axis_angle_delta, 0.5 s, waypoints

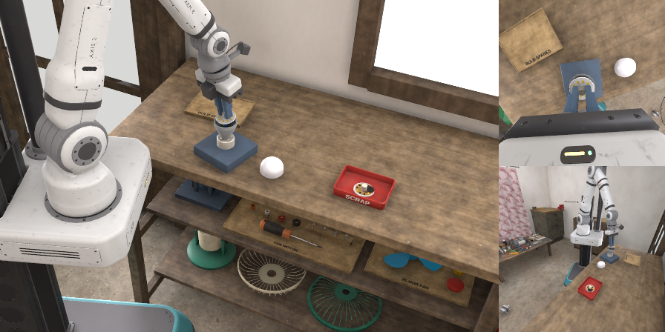R 335 300 136, 13 15 -98, 78 -63 0, 13. Base. Camera 486 -969 1051, -5 76 -65, 100 8 2

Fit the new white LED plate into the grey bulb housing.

position: -0.1 0.0 -0.7; gripper: 0.8
base: 0.0 0.0 0.0
